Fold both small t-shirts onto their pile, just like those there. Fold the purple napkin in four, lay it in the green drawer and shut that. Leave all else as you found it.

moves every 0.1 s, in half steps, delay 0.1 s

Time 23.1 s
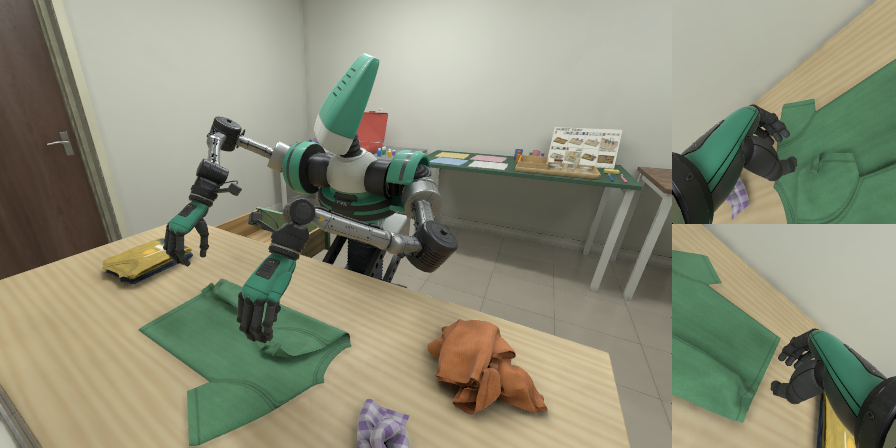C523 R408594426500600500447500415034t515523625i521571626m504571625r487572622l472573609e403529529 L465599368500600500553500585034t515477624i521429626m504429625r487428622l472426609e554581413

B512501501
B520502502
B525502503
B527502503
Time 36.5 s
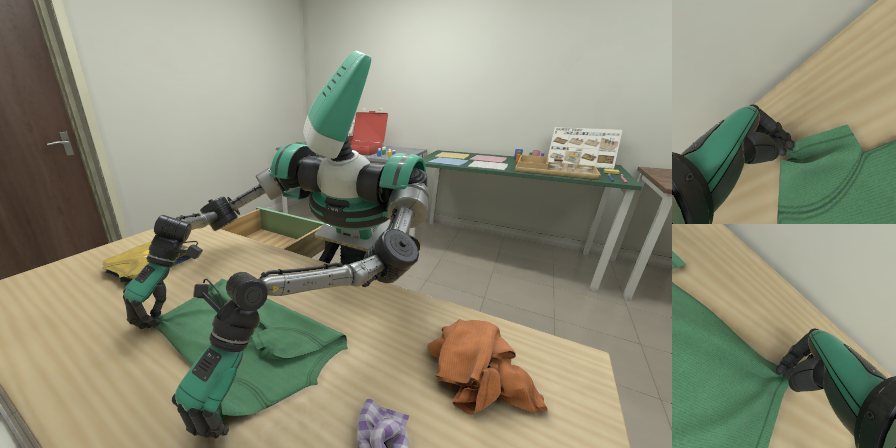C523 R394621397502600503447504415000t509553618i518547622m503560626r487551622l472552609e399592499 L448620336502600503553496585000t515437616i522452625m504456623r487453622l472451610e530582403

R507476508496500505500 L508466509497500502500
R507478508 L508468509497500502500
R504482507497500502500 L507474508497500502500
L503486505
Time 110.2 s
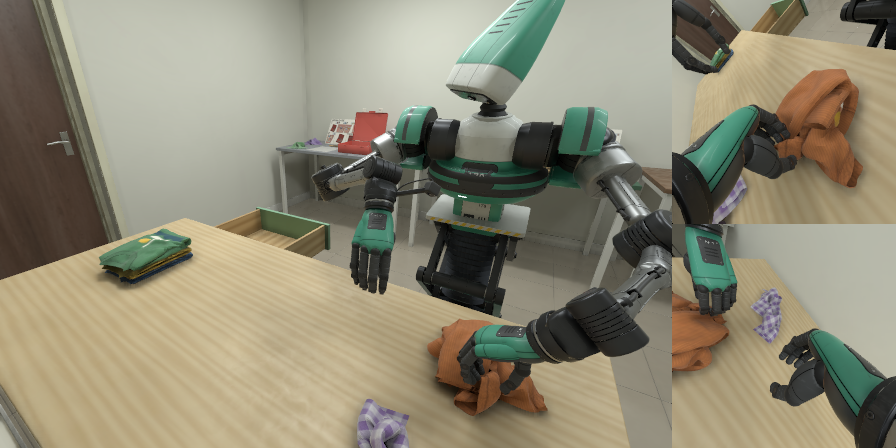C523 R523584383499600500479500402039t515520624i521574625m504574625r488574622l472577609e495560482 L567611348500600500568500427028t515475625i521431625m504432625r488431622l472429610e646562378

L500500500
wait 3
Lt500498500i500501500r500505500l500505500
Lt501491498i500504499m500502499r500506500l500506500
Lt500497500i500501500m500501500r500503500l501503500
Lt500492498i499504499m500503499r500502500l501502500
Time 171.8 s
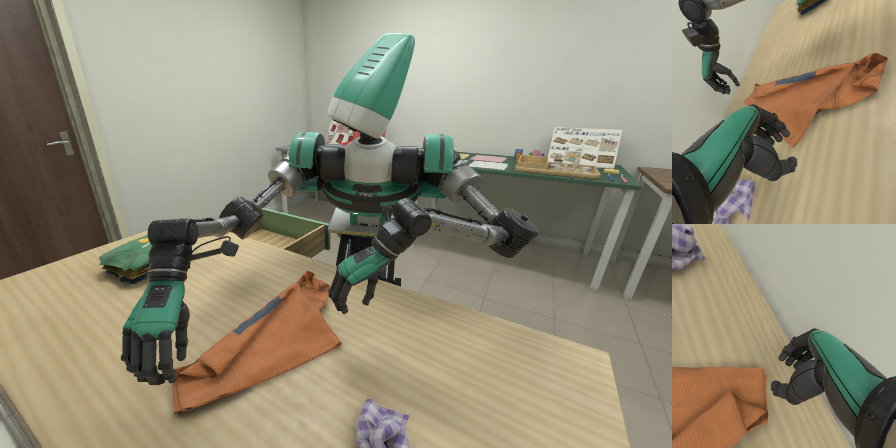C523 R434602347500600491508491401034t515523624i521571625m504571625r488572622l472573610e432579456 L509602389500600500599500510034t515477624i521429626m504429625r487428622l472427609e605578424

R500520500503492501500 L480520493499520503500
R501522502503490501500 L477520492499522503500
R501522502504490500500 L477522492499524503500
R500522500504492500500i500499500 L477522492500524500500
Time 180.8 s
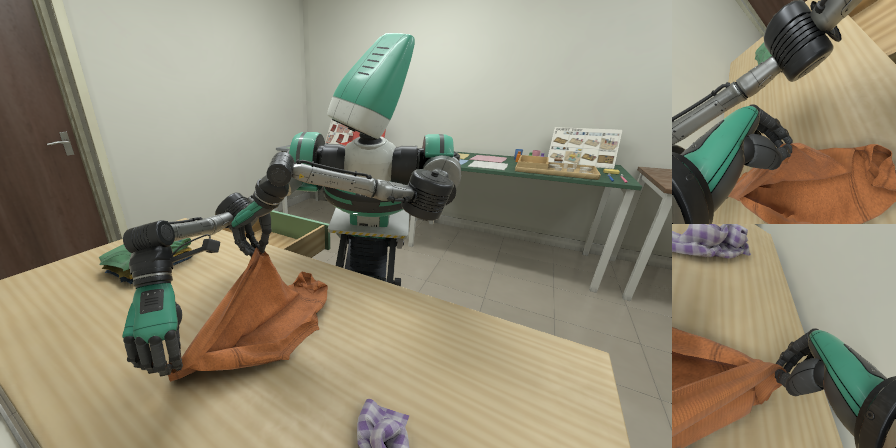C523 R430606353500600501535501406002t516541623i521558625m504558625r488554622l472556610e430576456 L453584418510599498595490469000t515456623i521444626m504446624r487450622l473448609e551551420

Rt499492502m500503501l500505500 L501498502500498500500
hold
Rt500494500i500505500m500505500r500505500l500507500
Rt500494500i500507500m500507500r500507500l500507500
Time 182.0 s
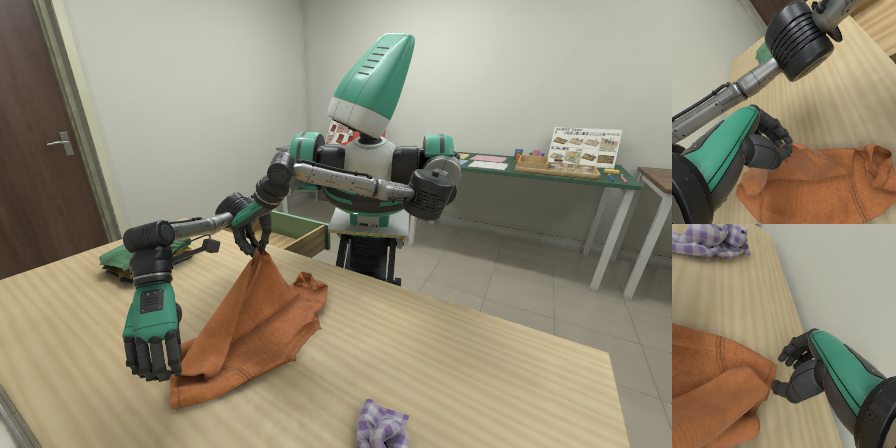C523 R430606353500600501535501406034t515523625i521571625m504572626r488572622l472574609e430576456 L453584418510599498595490470000t515456623i521444626m504446624r487450622l473448609e551551420

hold
hold
R497490499
R493476495
R490464494
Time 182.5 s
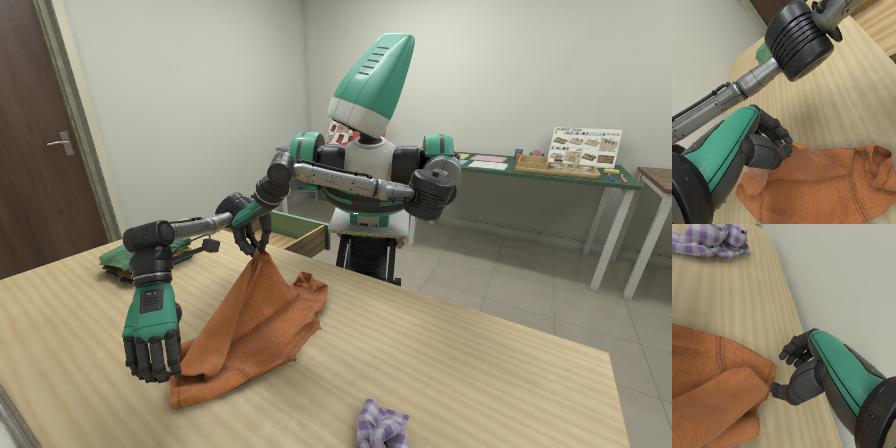C523 R429606353500600501535501406039t515520625i521574625m504574626r488575622l472576609e430576455 L453584418510599498595490470000t515456623i521444626m504446624r487450622l473448609e551551420

R486458496
R481458499
R476462507500502500500
R472466516500506500500
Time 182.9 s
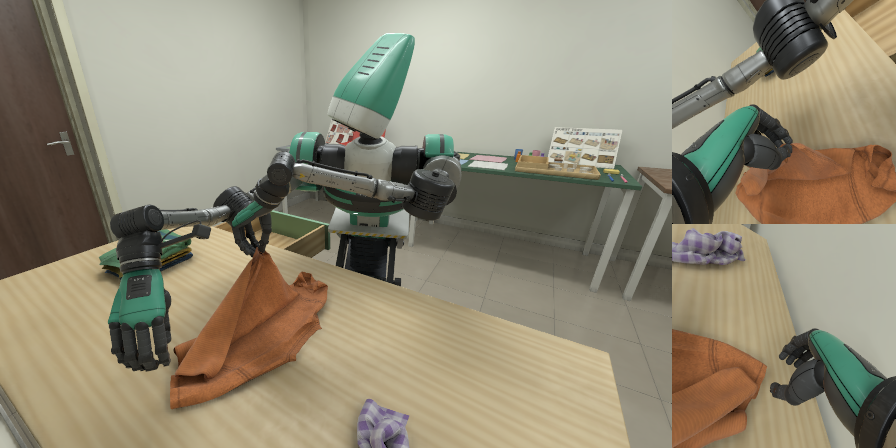C523 R426597352500600501535501406039t515520625i521574625m504574626r488575622l472576609e430570453 L453584418510599498595490470000t515456623i521444626m504446624r487450622l473448609e551551420

R467468523498508501500
R459470530498508501500
R455474534500508500500
R453478538502508499500
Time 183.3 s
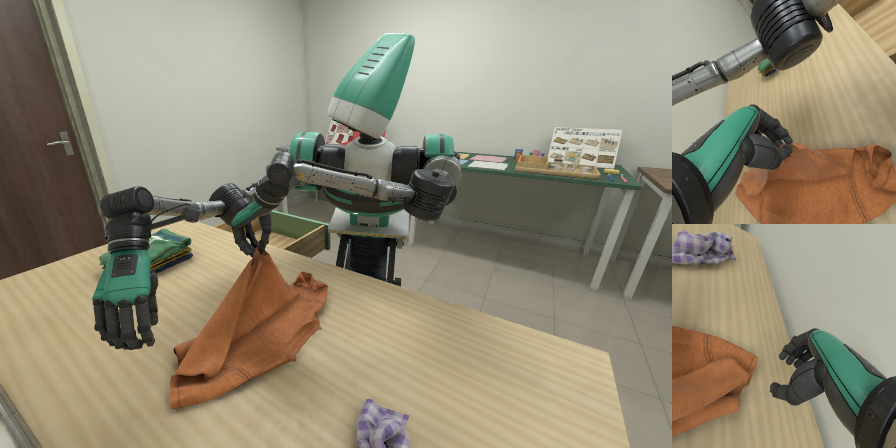C523 R419591357500600500530500405039t515520625i521574625m504574626r488575622l472576609e426570456 L453584418510599498595490470000t515456623i521444626m504446624r487450622l473448609e551551420

R451484544502506499500
R454490544500506500500
R459494541500506500500
R471496530
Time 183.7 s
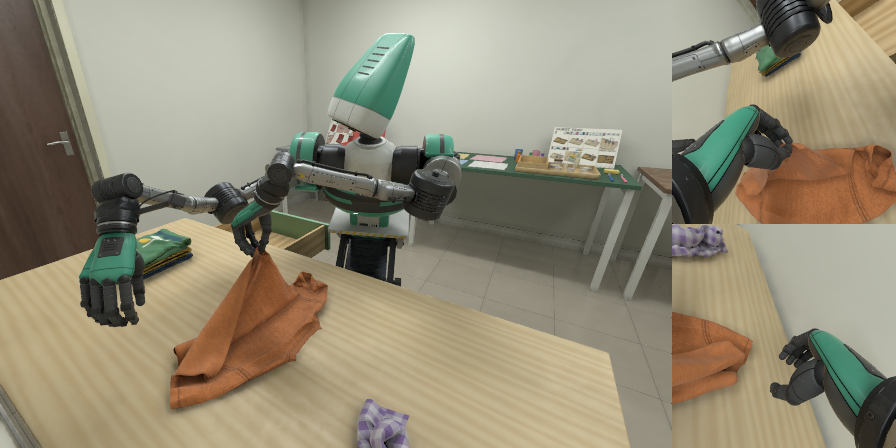C523 R409587366500600500525500403039t515520625i521574625m504574626r488575622l472576609e419571463 L453584418510599498595490470000t515456623i521444626m504446624r487450622l473448609e551551420

hold
R499498503
hold
hold
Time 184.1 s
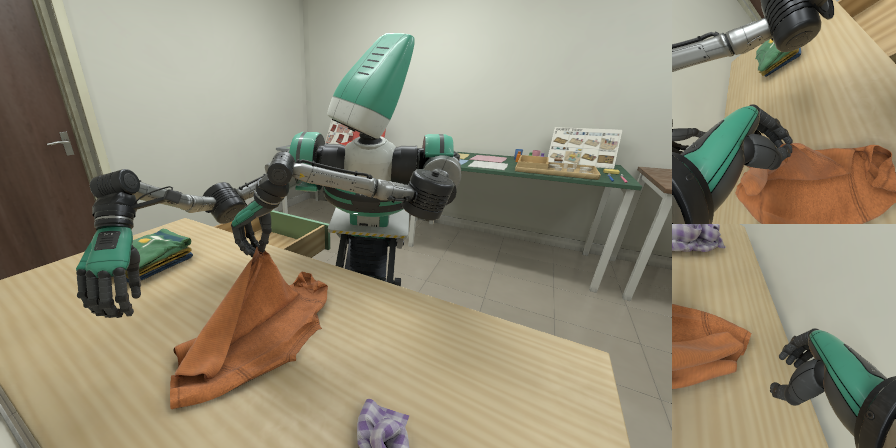C523 R405587369500600500524500403039t515520625i521574625m504574626r488575622l472576609e417571466 L453584418510599498595490470000t515456623i521444626m504446624r487450622l473448609e551551420

R500500500 B500498495
B500493481
B499486464
B498482452
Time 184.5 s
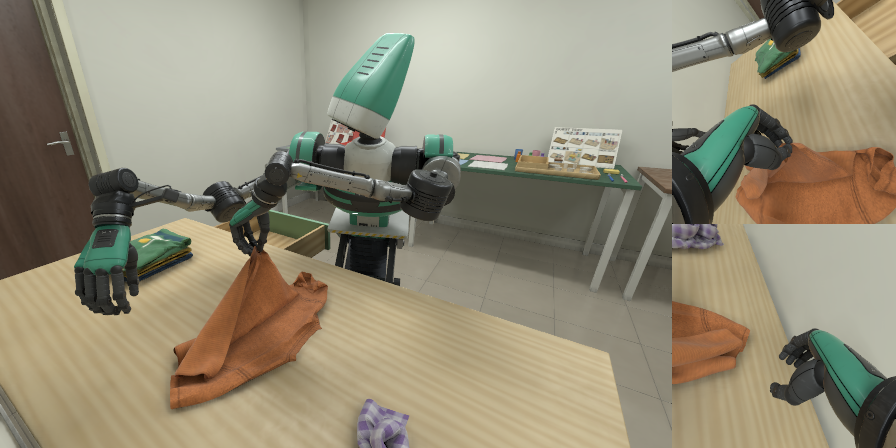C523 R401587372500600501521501402039t515520625i521574625m504574626r488575622l472576609e415571469 L450584420509600498594490468000t515456623i521444626m504446624r487450622l473448609e548551419

B498481449
B498484455
B499490470
hold
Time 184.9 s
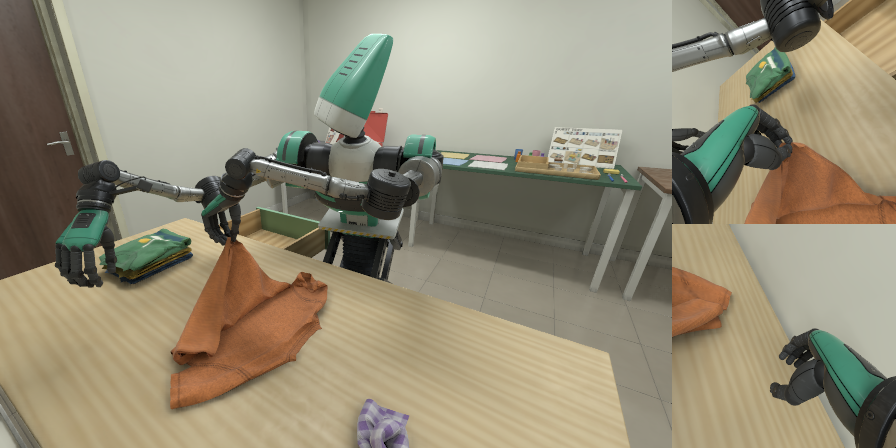C523 R373587395501600500507500400040t515520625i521574625m504574626r488575622l472576609e402571488 L429584436510599496589490455000t516456623i521444626m504446624r487450622l473448609e527551421

hold
hold
hold
hold
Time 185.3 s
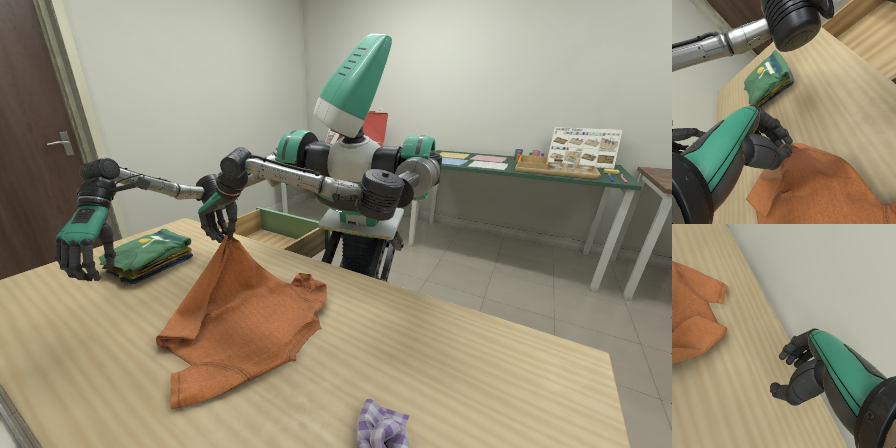C523 R371587398500600500505500400040t515520625i521574625m504574626r488575622l472576609e401571491 L428584437509600496588490453000t515456623i521444626m504446624r487450622l473448609e524551421

hold
hold
L502500499
hold
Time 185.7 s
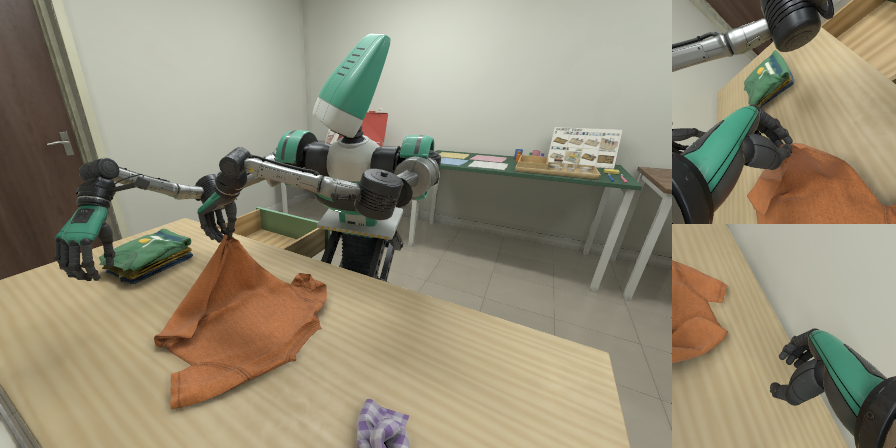C523 R370587399500600500505500400040t515520625i521574625m504574626r488575622l472576609e401571491 L427584438509599496588490453000t515456623i521444626m504446624r487450622l473448609e524551421

hold
hold
hold
L500514504e503498498
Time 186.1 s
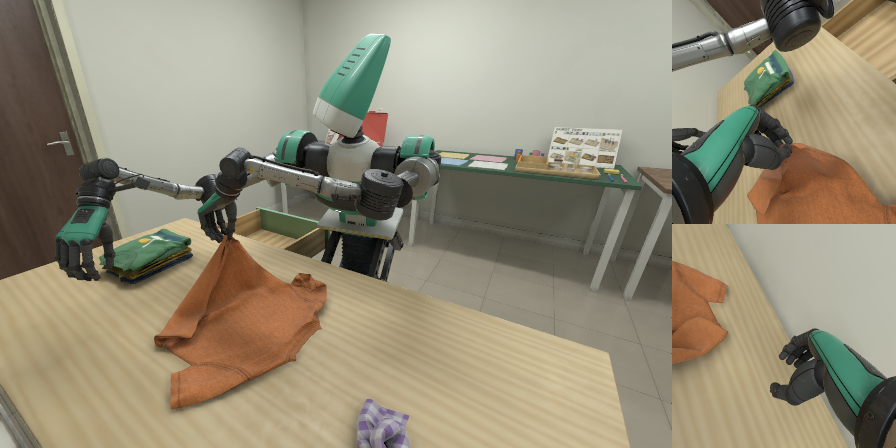C523 R371587399500600500505500400040t515520625i521574625m504574626r488575622l472576609e401571491 L427584438509599496588490453000t515456623i521444626m504446624r487450622l473448609e524551421

L499532507e505494497
L498544508e507496496
L499552510e505500497
L499558510e503514498
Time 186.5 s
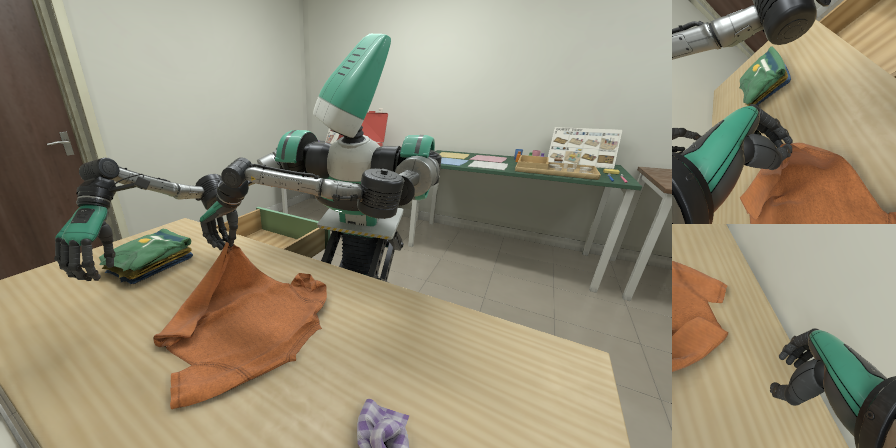C523 R371587399500600500505500400040t515520625i521574625m504574626r488575622l472576609e401571491 L427592439509599496588490453000t515456623i521444626m504446624r487450622l473448609e525551420

L500558512e500522500
L498560513
L497554511
L499548510
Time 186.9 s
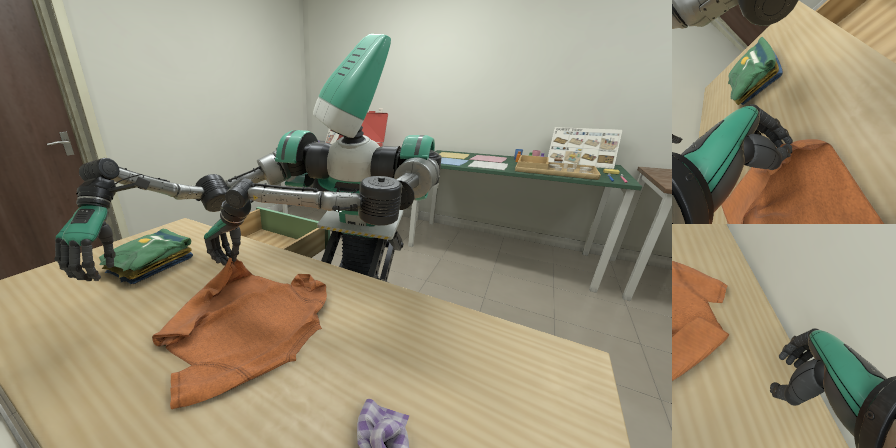C523 R371587398500600500505500400040t515520625i521574625m504574626r488575622l472576609e401571491 L426605441509599496588490453000t515456623i521444626m504446624r487450622l473448609e525555420

L500538509
L500520504
hold
hold
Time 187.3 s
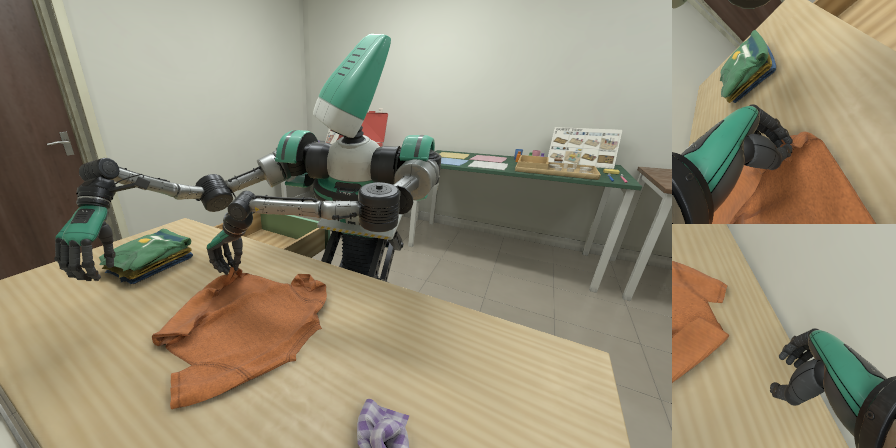C523 R371587398500600500505500400040t515520625i521574625m504574626r488575622l472576609e401571491 L426612443509599496588490453000t515456623i521444626m504446624r487450622l473448609e524559421

hold
hold
R514500492500498500500
R528500484500494500500 L500498500t501494497i499507497m501502499r500498500l500498500
R537500479500494500500 L500496500t500506500i500498499m500494500r500492500l499492500
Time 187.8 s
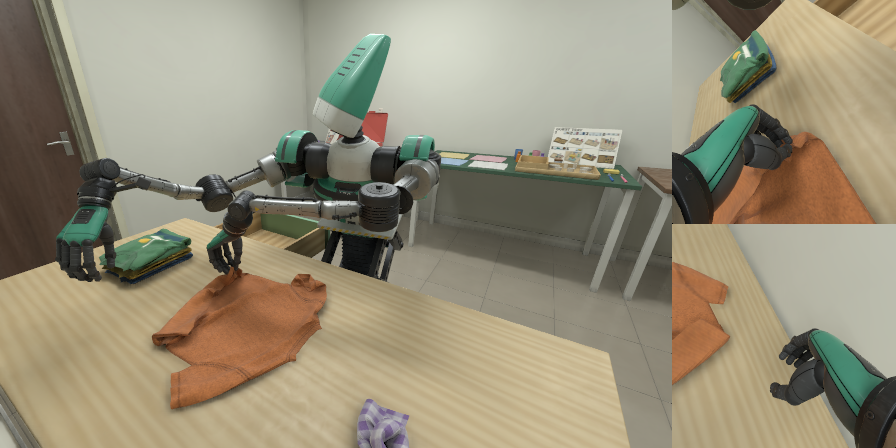C523 R373587397500600500506500400040t515520625i521574625m504574626r488575622l472576609e401571491 L426611443509599496588490453000t515456623i521444626m504446624r487450622l473448609e524559421

R540498477500494500500 Lt500508502i500498500m500496501l498491500
R544500476500492500500 Lt500514502i500492500m500491501r500492499l500489500
R545502475500490500500 L501494502t500516502i500487501m500488501r500488500l501487500
R547502474500490500500 L501480502t500513500i500488500m500488500r500490500l501489500
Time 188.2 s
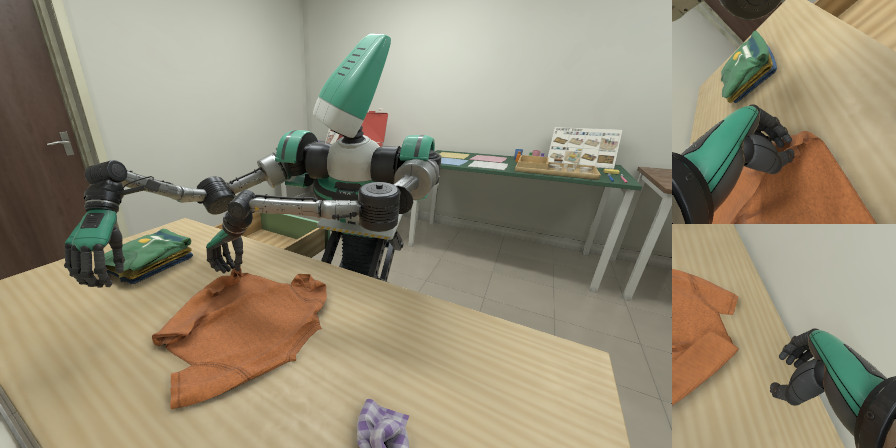C523 R381587392500600501512501401040t515520625i521574625m504574626r488575622l472576609e403572487 L426611443509599496588490453014t515467624i521438625m504438625r487440621l472436609e524559421

R551502472500490500500 L502466499m500493500r500490500l501492500
R553504472498490501500 L503456498l500496500
R555506471498490501500 L505452497e504472495
R557506470500490500500 L509456495
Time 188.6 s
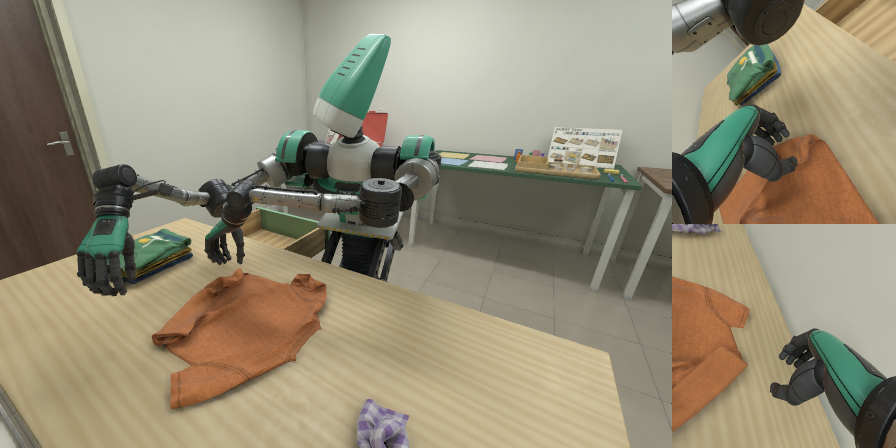C523 R392588386500600500520500402040t515520625i521574625m504574626r488575622l472576609e406573483 L426603443509600496588490453034t515477624i521429625m504429625r487429621l473426609e525556421

R557506470499488498500 L510464494
R559508469499488498500 L516478491501498502500
R558510472500488500500 L523492487501494502500
R558510472500488500500 L539500483501492502500
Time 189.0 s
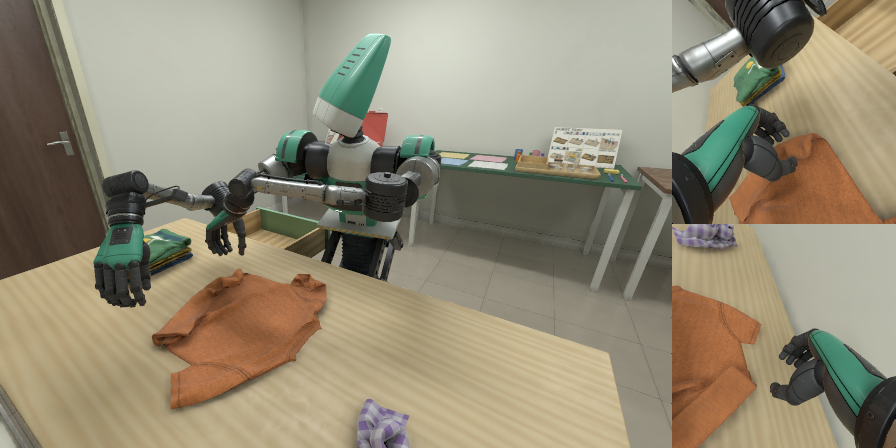C523 R405590380500600500528500404040t515520625i521574625m504574626r488575622l472576609e411574478 L429597441508600496588491454034t515478624i521429625m504429625r487428621l472426609e527552419

R558512472500488500500 L554500477502492503500
R560512471500488500500 L568500471503492505500e578502468
R559512474500488500500 L580502467502492503500e593500469
R557512475500488500500 L591504462502492503500e600504474
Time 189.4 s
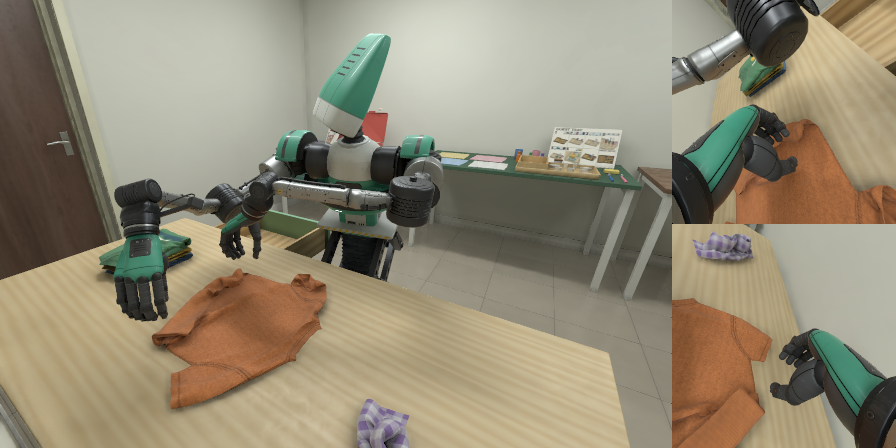C523 R417593374500600500537500407040t515520625i521574625m504574626r488575622l472576609e416574473 L442597435505600498591494460034t515478624i521429625m504429625r487428621l472426609e540553413

R555514476498488501500r500499500 L597504460502492503500
R554514477498490501500 L600504458502490503500
R552516478499492498500t500501500i500499500m500499500l500499500 L598506459502490503500
R548518480 L595506461502492503500
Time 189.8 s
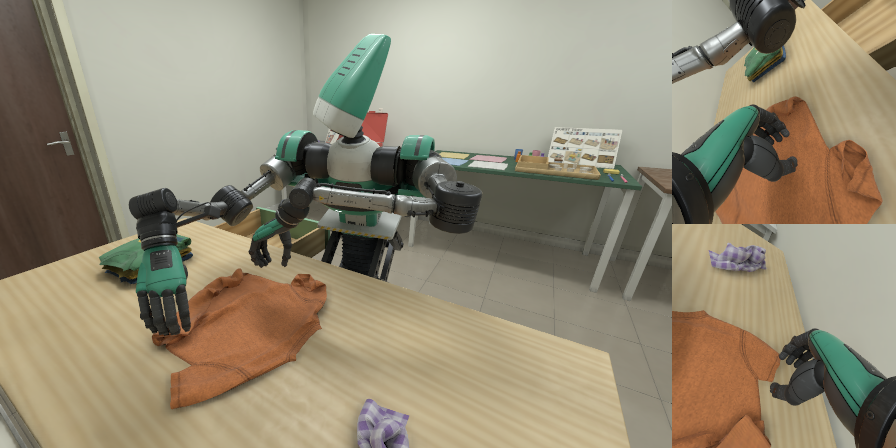C523 R429596368500600500544500410040t515520625i521574625m504574626r488574622l472576609e422574468 L462598426502600499594498466034t515478624i521429625m504429625r487428621l472426609e563555408

R547522481500496500500i500499500r500499500 L587506463501492502500e596502515
R546526483 L575508467503492501500e581500518
R545528486500498500500i500499500 L564508471504492503500e571502520
R543532487500498500500 L549510477502492503500
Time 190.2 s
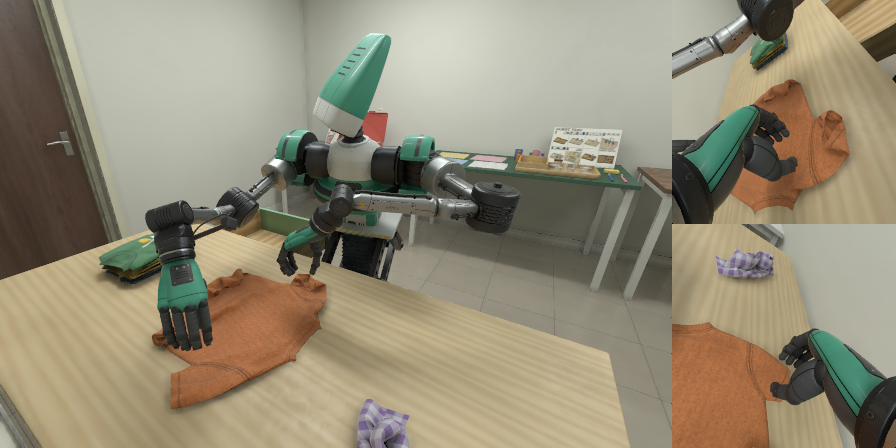C523 R440601364500600500547500412038t515521625i521573625m504573626r488573622l472576609e427575465 L480600419499600500596501472034t515478624i521429625m504429625r487428621l472426609e585556411

R539530487500496500500t500501500i500499500m500499500r500499500l500499500 L534512483501494502500
R534528488 L521518488
R534528490498498501500 L514526492500498500500
R532526491498498501500 L509536495
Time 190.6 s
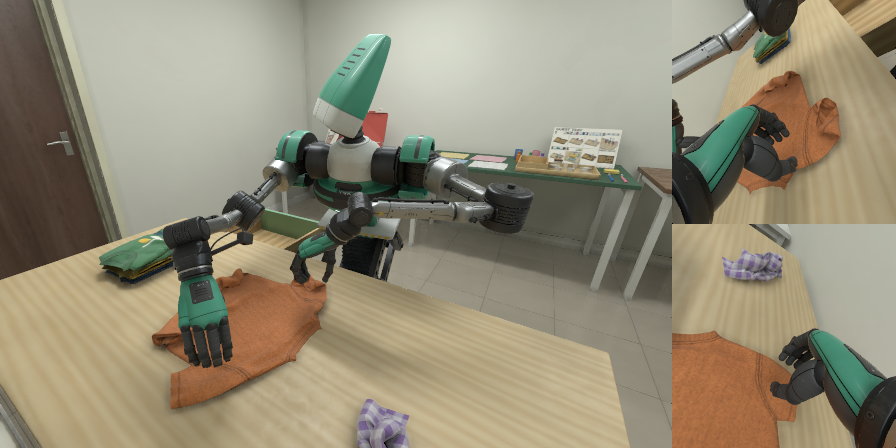C523 R448608362500600500549500413036t515521625i521572625m504572626r488572622l472575609e432577463 L487603415497600501597503476034t515478624i521429625m504429625r487428621l472426609e594558415

R530526492500498500500t500501500i500501500m500499500r500499500l500499500 L507542496
R525524495500498500500i500499500 L505542497
R521518497 L502536499
R512510498 L501520502
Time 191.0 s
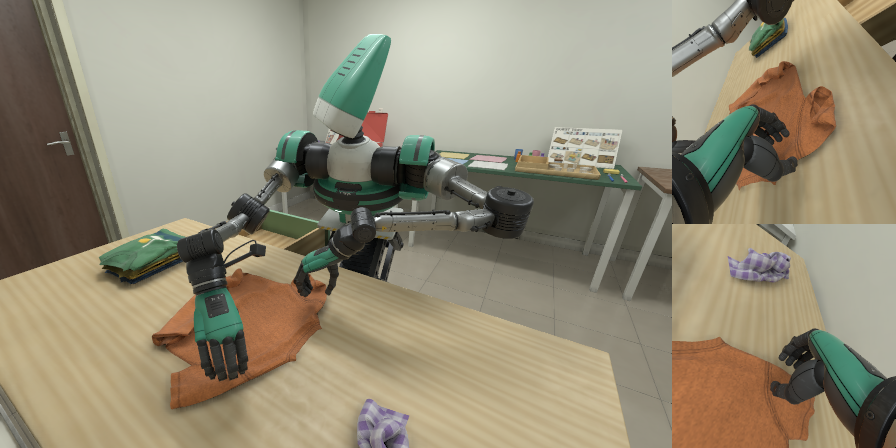C523 R454613360500600500550501413035t515522625i521572625m504571626r488572622l472574609e435579462 L489612415497600501597503476034t515478624i521429625m504429625r487428621l472426609e595561416

L501506502
hold
hold
R500506500 L498506501
R502512499 L498512501501500502500
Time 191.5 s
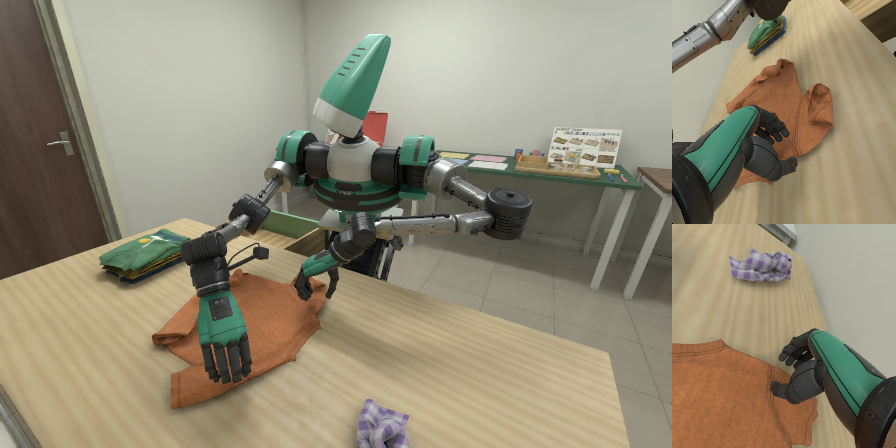C523 R455614360500600500550500413034t515522625i521571625m504571626r488572622l472574609e436579462 L489614415497600500597503476034t515478624i521429625m504429625r487428621l472426609e596562416

R503518498 L498518501502500503500
R503520498 L498520501
R502522499 L498522501499500503500
R502522499 L498522501500500504500
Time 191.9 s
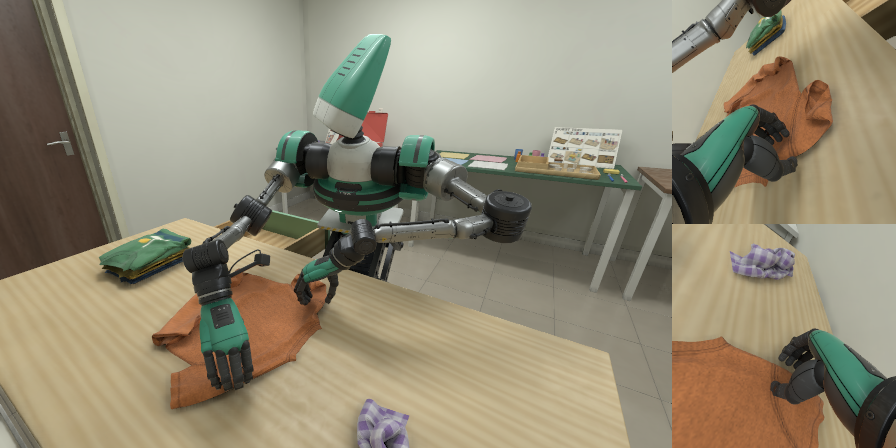C523 R456618359500600500550500413034t515522625i521571625m504571626r488572622l472574609e437580462 L488618415496600501597505476034t515478624i521429625m504429625r487428621l472426609e596564416

R502520499 L498520501
R502516499 L498516501501500502500
L498508501
R500508500
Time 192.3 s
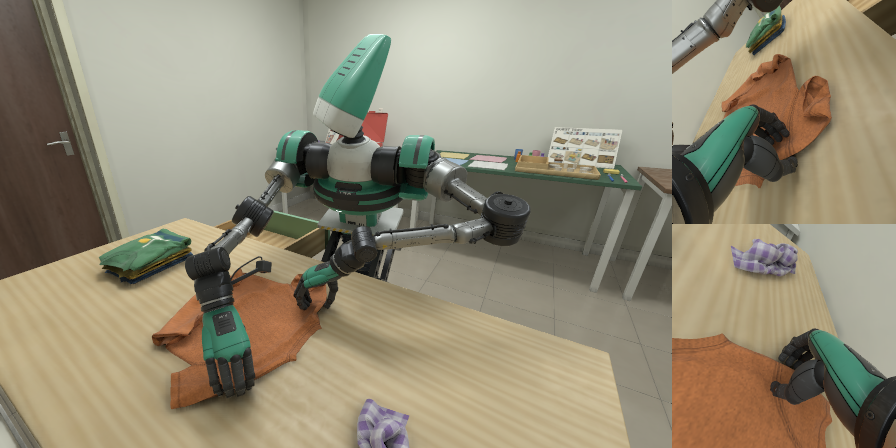C523 R456621359500600500550500413035t514522625i521571625m504571626r488572622l472574609e438581462 L488622415493600502597507476035t515478624i521429625m504429625r487428621l472426609e596566417

Lt500499501
Rt501501500
Rt501504500i500498500m500497500r500497500l500497500 Lt500498500i500502500m500503500r500502500l500502500
R498506501t501504499i500499500m500499499r500494500l500494500 L498506501t500497500i500501500m500501500r500506500l500506500
R497506502t501510498i500497499m500497499 Lt500491498i500504499m500503499r500506500l500506500
R497506502t501505500i500496500m500496500 L496506500t501484497i500507499m500504499
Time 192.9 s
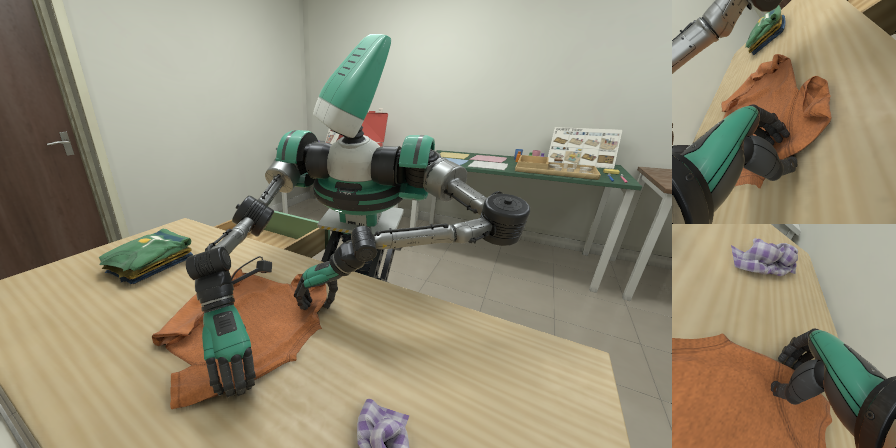C523 R456621359499600500550501413032t514523624i521570625m504569625r488569622l472571609e439581462 L488621415494600501597506476033t515478624i521430625m504431625r487431621l472429609e595566417

R497506504r500497500l501496500 L494506501r500502500l500502500
R497506504t500502501m500496501 Lt501485496i500508499m500505499r500502500l500502500e496494497
R496506505t500503500i500496500m500495500r500495500l500495500 L497500502t501489496i500507498m500505499r500504500l500504500
Rt500503500m500495500 L496500500t501492497i500506498m500504499r500504500
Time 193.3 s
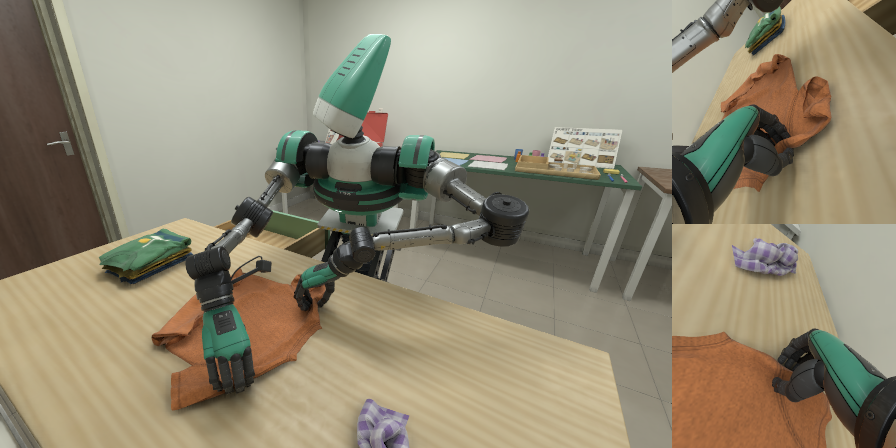C523 R456621360499600500550500413022t515529624i521566625m504565625r488564622l473566609e438581462 L487622415493600502597507476010t516461621i521437624m504435624r487435621l472433610e595566416

R497506504t500503500i500496500m500494499r500495500l500495500 Lt500495499i500504499m500504500r500504500l500504500
R497506504t500503500i500496500m500495500 L497500499i500504500
R496506505t500503500i500496500m500497500 L496500500t500496499r500502500l500502500
Rt500504500i500496500 Lt500494499i500506499m500503500r500503500l501503500
